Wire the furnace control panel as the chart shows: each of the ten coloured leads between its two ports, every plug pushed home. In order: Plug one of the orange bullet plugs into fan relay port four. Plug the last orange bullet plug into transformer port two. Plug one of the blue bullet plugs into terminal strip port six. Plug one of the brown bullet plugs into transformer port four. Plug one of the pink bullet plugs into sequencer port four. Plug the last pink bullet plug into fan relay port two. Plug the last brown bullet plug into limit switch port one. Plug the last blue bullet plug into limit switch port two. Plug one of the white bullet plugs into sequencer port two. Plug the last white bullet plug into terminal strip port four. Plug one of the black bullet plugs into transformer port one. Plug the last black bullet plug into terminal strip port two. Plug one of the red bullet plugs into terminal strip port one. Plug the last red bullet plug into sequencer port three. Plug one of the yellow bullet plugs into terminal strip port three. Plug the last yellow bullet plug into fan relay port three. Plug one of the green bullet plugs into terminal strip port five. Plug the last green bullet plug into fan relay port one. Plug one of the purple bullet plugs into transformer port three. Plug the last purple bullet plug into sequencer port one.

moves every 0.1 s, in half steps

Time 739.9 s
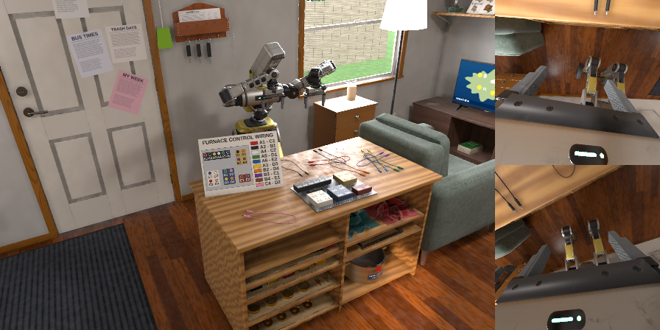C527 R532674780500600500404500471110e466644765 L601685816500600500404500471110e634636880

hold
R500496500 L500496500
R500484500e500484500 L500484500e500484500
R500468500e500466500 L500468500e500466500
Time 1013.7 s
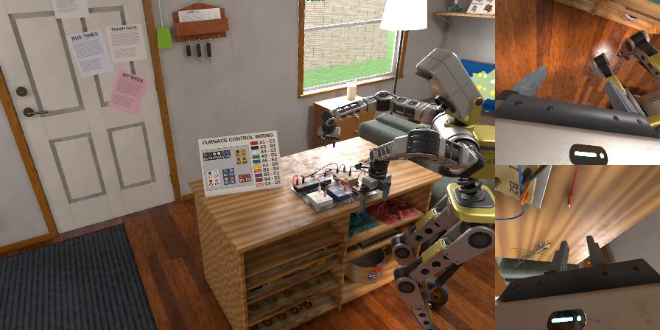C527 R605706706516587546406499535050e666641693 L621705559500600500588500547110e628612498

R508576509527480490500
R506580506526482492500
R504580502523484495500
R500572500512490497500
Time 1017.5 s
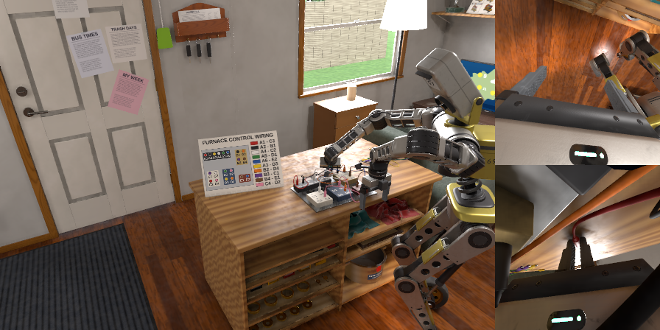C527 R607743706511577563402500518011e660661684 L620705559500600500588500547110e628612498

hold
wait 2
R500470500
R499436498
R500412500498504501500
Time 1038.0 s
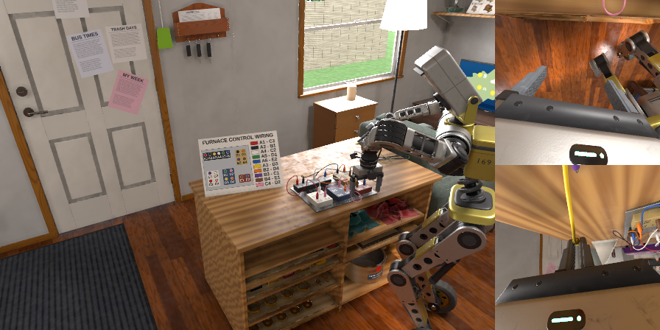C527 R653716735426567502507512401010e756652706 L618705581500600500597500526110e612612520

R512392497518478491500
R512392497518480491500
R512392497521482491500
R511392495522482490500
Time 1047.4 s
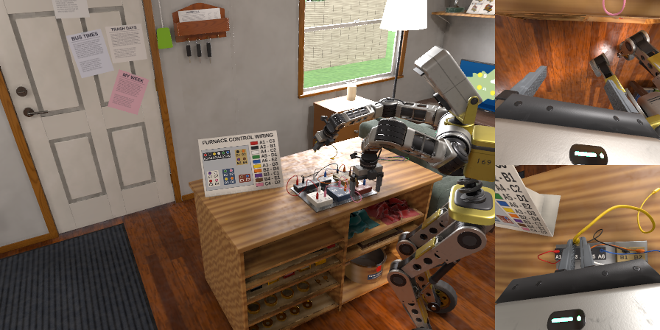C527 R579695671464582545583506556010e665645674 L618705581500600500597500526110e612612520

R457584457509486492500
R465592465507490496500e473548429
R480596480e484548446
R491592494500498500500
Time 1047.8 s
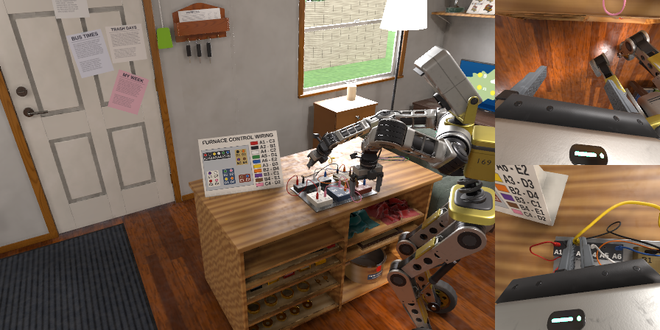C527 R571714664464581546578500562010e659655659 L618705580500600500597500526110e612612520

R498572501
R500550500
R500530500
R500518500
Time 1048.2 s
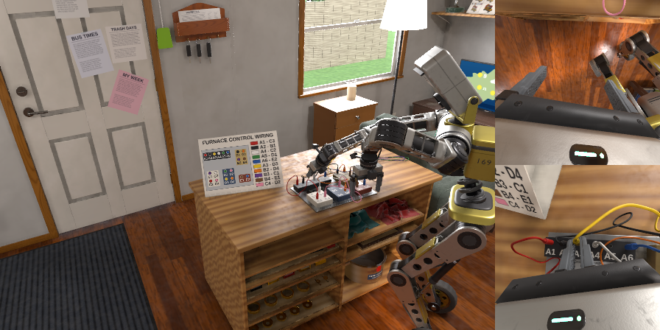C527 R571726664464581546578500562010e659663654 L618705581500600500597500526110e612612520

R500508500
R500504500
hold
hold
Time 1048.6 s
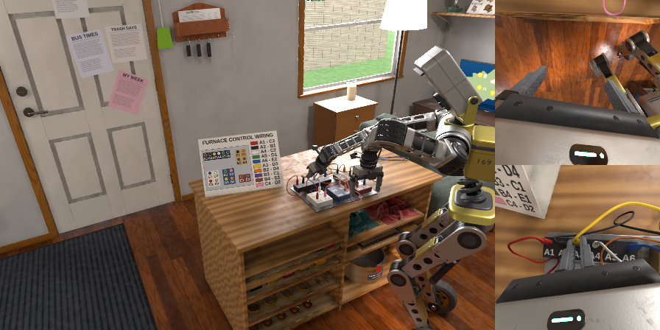C527 R571728664463581546578500562010e659663654 L618705581500600500597500526110e612612520

hold
R500504500
R500510500
R502514499
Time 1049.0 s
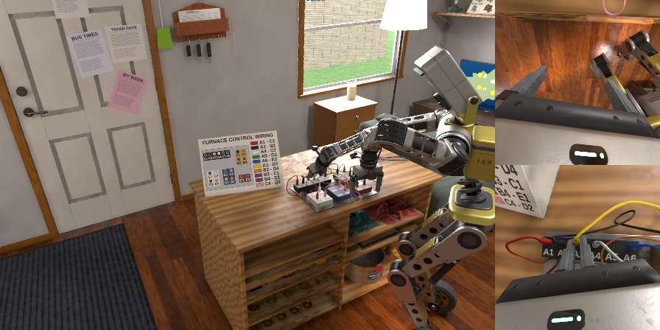C527 R571729664464581546578500562010e659664653 L618705581500600500597500526110e612612520

R500514500
R500518500
R500522500
R500528500
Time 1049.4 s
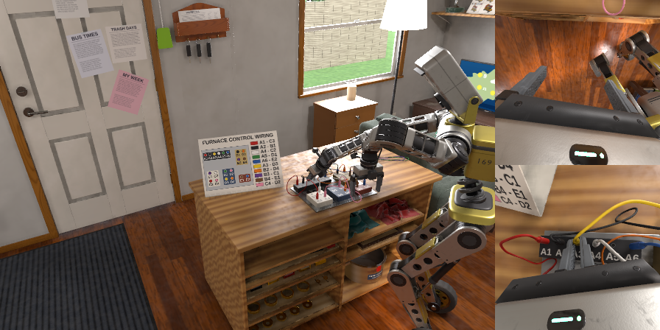C527 R571731664463581546578500562010e659666651 L618705580500600500597500526110e612612520

R500534500
R501528502
R501526502
R501518502
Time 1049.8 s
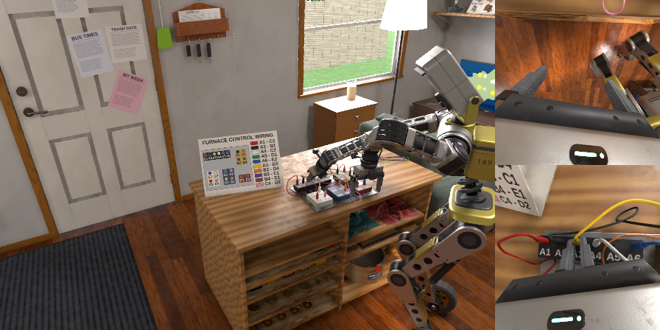C527 R571732664463580547578500562010e659667649 L618705580499600500597501526110e612612520

R501512502
R501510502
hold
hold
R498502501500500500500
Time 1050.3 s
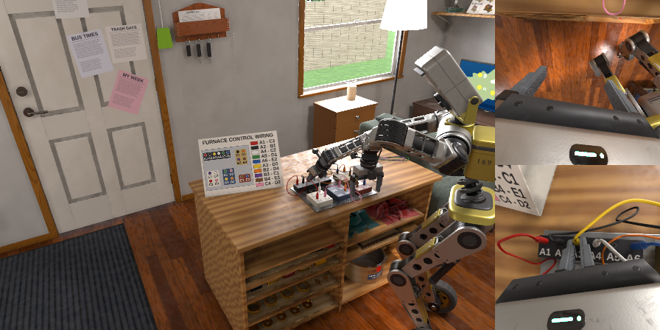C527 R571732664463581546578500562010e659666651 L618705580500600500597500526110e612612520

hold
hold
hold
R500500500
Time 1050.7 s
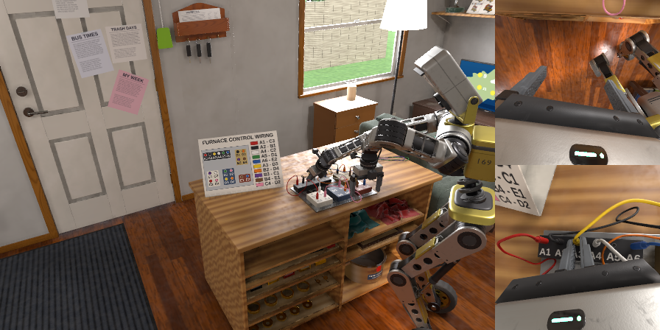C527 R571732664463581547578500562010e659666651 L618705580500600500597500526110e612612520

hold
hold
hold
R500500500500500500515
R500500500500500500509
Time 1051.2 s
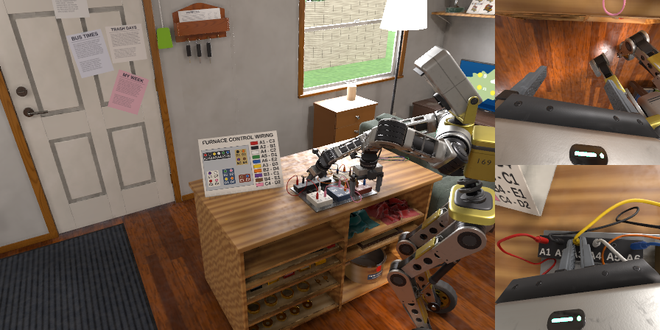C527 R571732664463580547578500562013e659666651 L618705581500600500597500526110e612612520

hold
hold
hold
R504480495
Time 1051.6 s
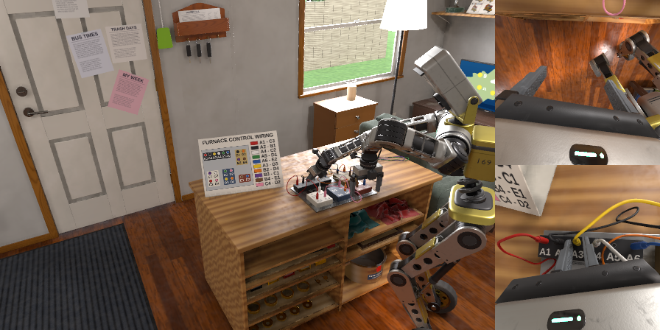C527 R571732664463580547578500562019e659666651 L618705581500600500597500526110e612612520

R510448486499500498500
R516418480
R519404478
R519402482497494499500e505440547
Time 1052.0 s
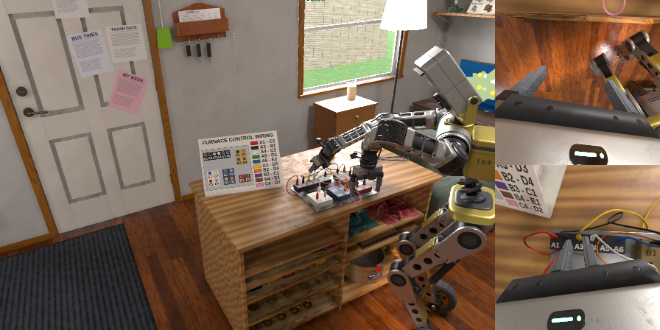C527 R575714659463581546578500563019e660658661 L618705581500600500597500526110e612612520

R518410488494486494500
R516422499491480489500
R512432507487474487500
R514444522486468486500
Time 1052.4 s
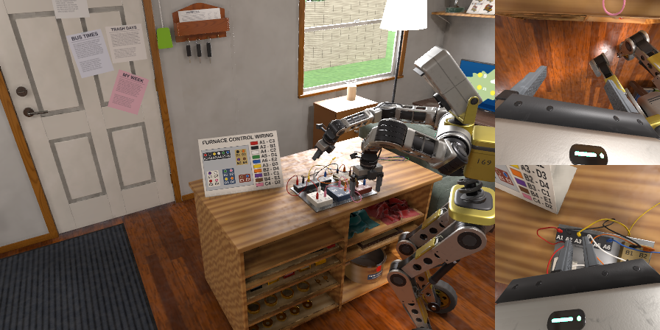C527 R578699659463586535568500573019e663647671 L618705580500600500597500526110e612612520

R519456536487468484500
R517472532491476489500
R508488516
R501498502499498498500
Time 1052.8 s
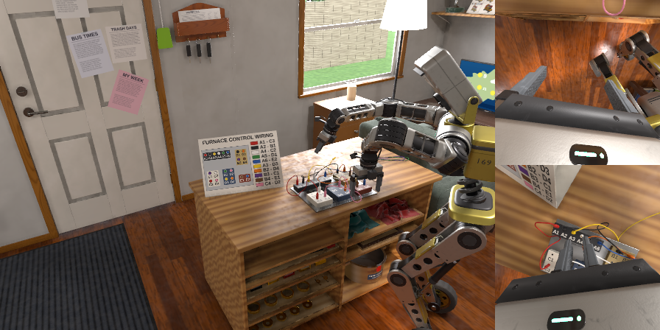C527 R581693665464590523555500584019e668645678 L618705581500600500597500526110e612612520

R499500498
hold
R508498516498492497500
R520494537495478489500
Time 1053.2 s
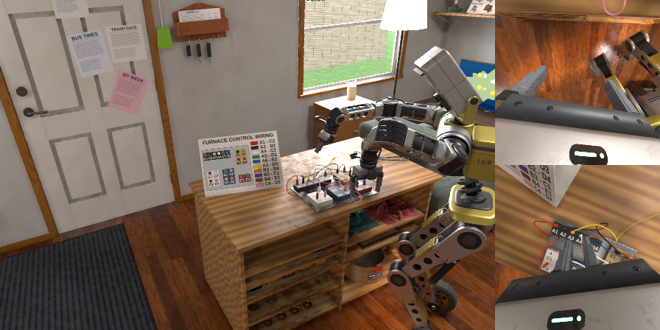C527 R582692667465592521551500586019e668645679 L618705580500600500597500526110e612612520

R528494553492470484500
R529496558491468482500e522494526 Le500498500
R529500558492468481500e518494519
R530500557494468480500
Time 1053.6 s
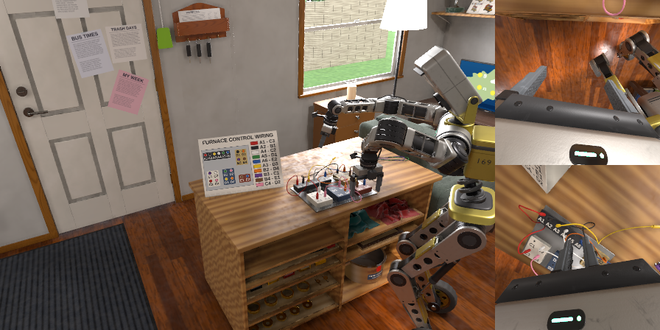C527 R587692678473596509532500595019e673644685 L618705581500600500597500526110e612611520

R530502557494468480500
R530500557497468481500
R530500557500468481500
R530500557500468481500
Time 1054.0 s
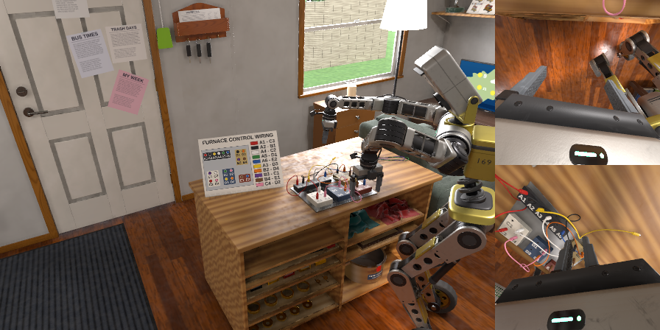C527 R594692692488599501505500600019e673643685 L618705581500600500597500526110e612611520

R532500556500468481500
R537500552501466480500
R542500549503466479500
R550500546504468481500
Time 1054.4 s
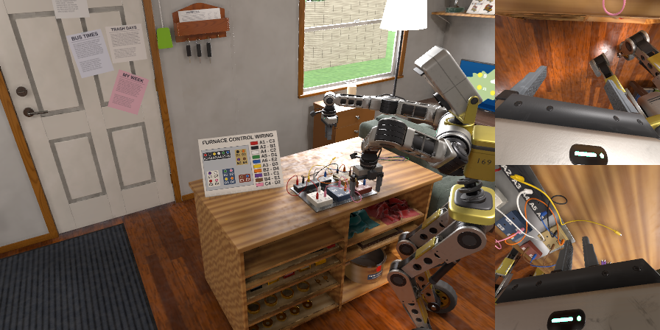C527 R603692703503600500481500598019e670642681 L618705580500600500597500526110e612611520

R551500545505468482500
R551500548507468481500
R547500546508468480500
R543500546510468482500
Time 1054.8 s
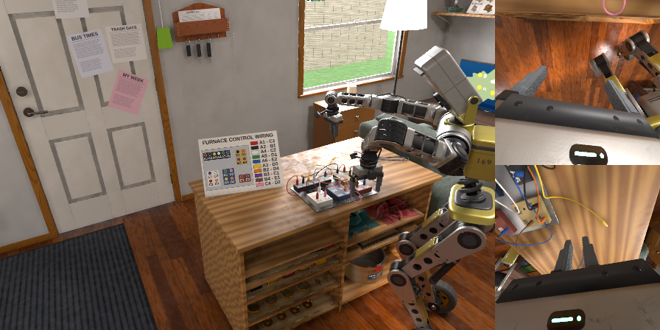C527 R613692713516598508458500591019e672642684 L618705580500600500597500526110e612611520

R539500548510468482500
R537500552510468482500
R533502553511468483500
R528506556512468485500
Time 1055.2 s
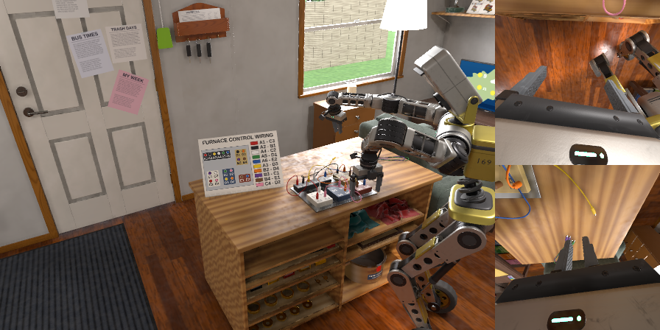C527 R621692724525595520437500578019e674642686 L618705581500600500597500526110e612611520

R522516555513468487500
R518526556514468486500e505508504
R510538551514468486500
R501548542516468487500
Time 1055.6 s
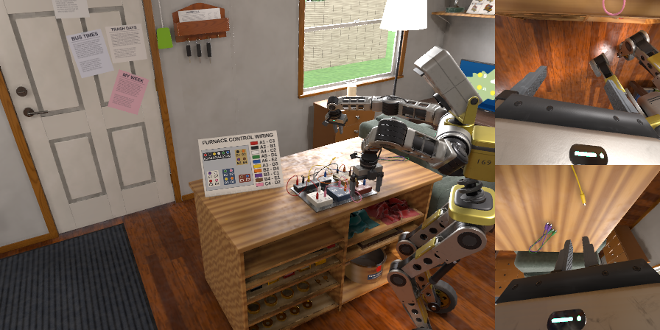C527 R624698736528589536420500560019e675645687 L618705581500600500597500526110e612612520

R494558535517468489500
R489560531518468491538
R485562524519468492500
R487564520517468493500
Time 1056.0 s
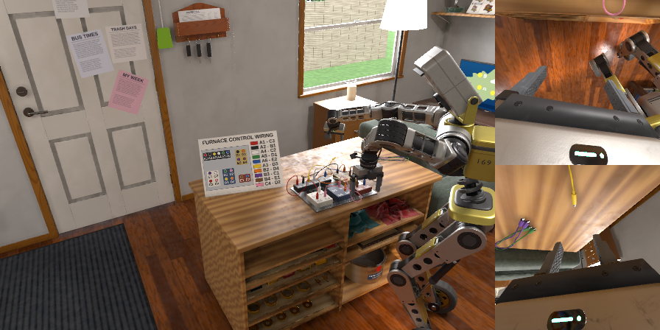C527 R621712742523581553408500540057e675652687 L618705581500600500597500526110e612612520

R492564517517468493500
R498562511520468494500
R501560504517472496500
R502556503513476498500
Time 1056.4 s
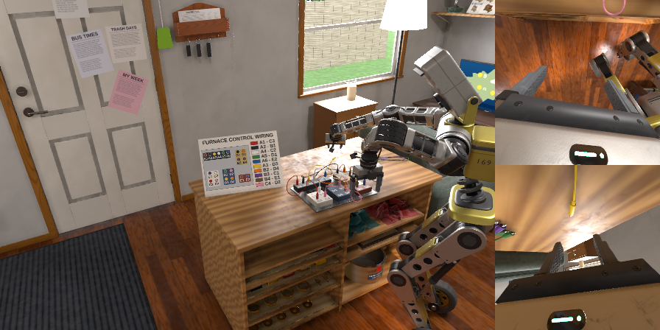C527 R621725744513573567402500518057e679658690 L618705581500600500597500526110e612612520

R501544502509484499500e509514503
R500530500
R500516500
R500508500500500500500
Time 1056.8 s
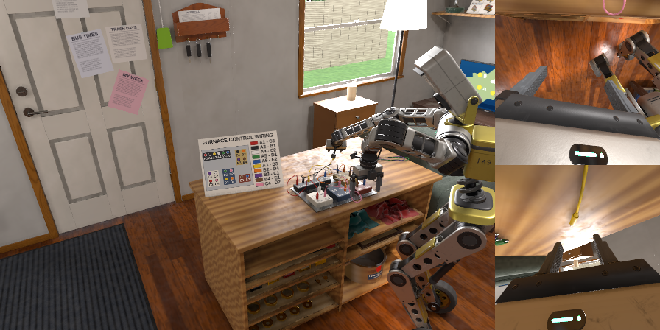C527 R621731744510571570401500514057e679661690 L618705580500600500597500526110e612611520

hold
R500500500
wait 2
R500502500500500500479
R501518502
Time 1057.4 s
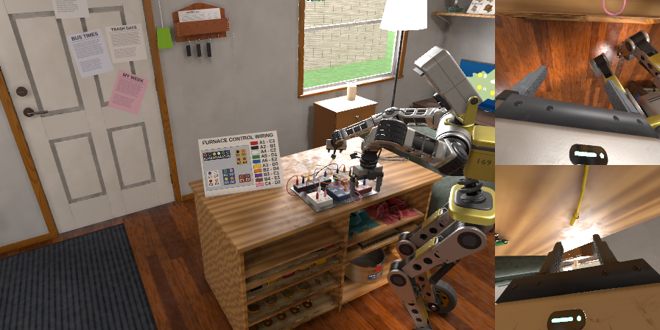C527 R621731744509571570401500513043e679662690 L618705581500600500597500526110e612611520

R501536504
R501542504
R499538503
R501530502
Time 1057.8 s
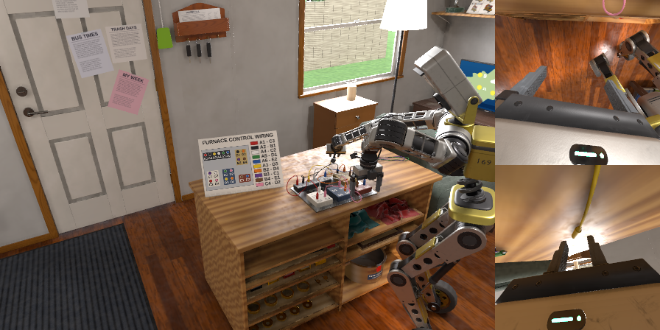C527 R621739745510571570401500513036e677668685 L618705581500600500597500526110e612611520

R500522500
R497512499
R500506500
hold
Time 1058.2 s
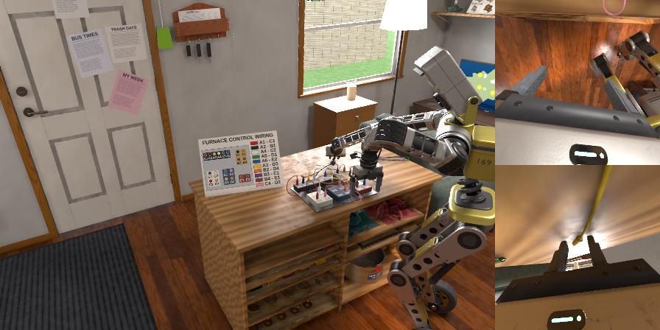C527 R621742745510571570401500513036e676671682 L618705581500600500597500526110e612611520

hold
R500500500500500500463
hold
hold
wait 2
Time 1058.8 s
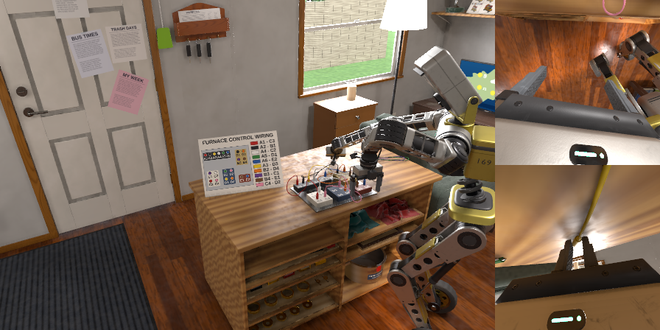C527 R621742745509571570401500513011e676671682 L618705580500600500597500526110e612611520

hold
hold
hold
hold
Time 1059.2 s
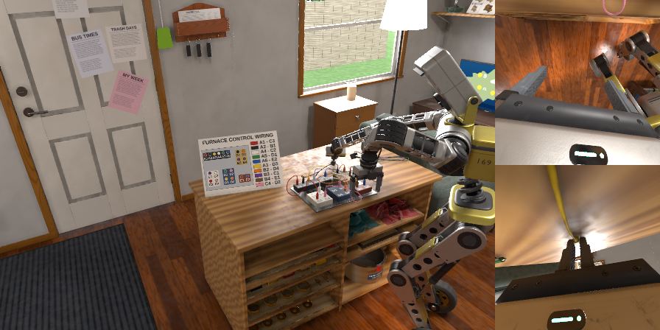C527 R621742745509571570401500513011e676671682 L618705581500600500597500526110e612611520

hold
R500470500496506501500
R499438498489512502500
R499416496483518504500
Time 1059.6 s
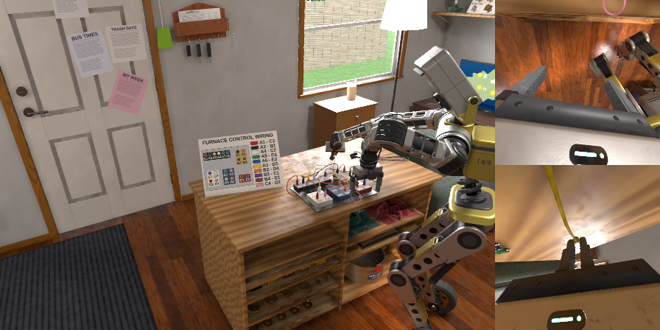C527 R621736745512573567402500518011e677666685 L618705581500600500597500526110e612611520

R500412493477526505500
R501408490476530507500
R501408487477530508500
R505410482478528510500
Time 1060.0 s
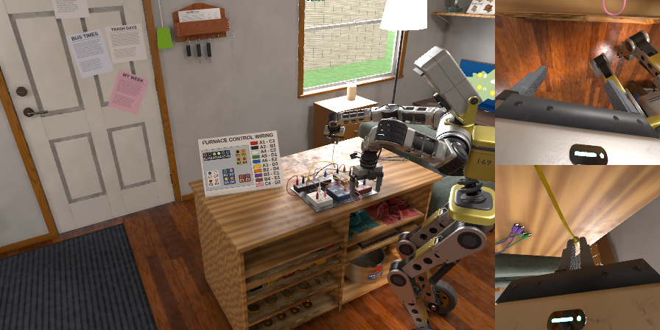C527 R621716743520584550407499537011e675656687 L618705581500600500597500526110e612612520

R506412477476528511500
R505414471476530511500
R498420461479530512500e496450498 Le500500500
R486436447480530513500
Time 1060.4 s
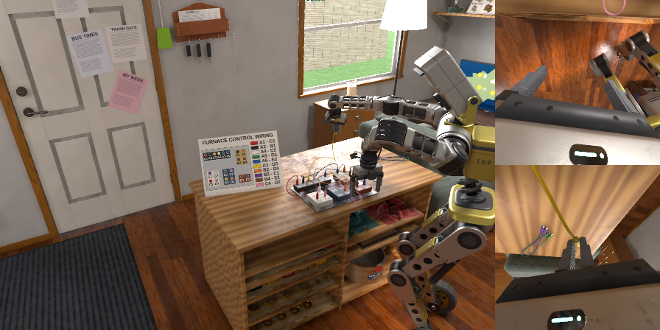C527 R621696735520594529419499559011e675645688 L618705581500600500597500526110e612611520

R478454438479530516500
R476478424481530518500
R478494416482528517500
R483500413482528519500
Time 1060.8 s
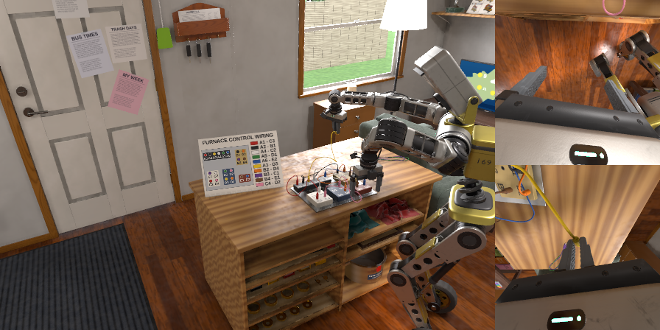C527 R617692718512599512434499575011e678641690 L618705581500600500597500526110e612612520

R485500412482530519500e538504532
R486500411484530520500e536504529
R484502407485530522500e534508526
R483502408487530523500
